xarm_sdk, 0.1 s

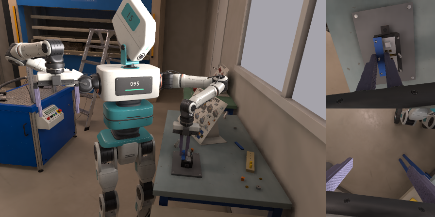R 284 -370 325, 0 0 -100, 0 100 0, 128. L 376 195 67, 0 0 -100, 51 86 0, 17. Base. Camera 1260 -378 678, -84 42 -33, 43 90 6
right.set_servo_cartesian([283.6, -369.8, 324.9, 180.0, 0.0, -180.0])
right.set_gripper_position(850)
left.set_servo_cartesian([375.9, 194.9, 66.9, -180.0, 0.2, 149.4])
left.set_gripper_position(115)
base.move(0.0, 0.0, 0.0)

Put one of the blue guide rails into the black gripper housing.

left.set_servo_cartesian([375.8, 194.9, 63.6, -180.0, 0.2, 149.4])
left.set_gripper_position(0)
base.move(-0.1, 0.0, 0.0)
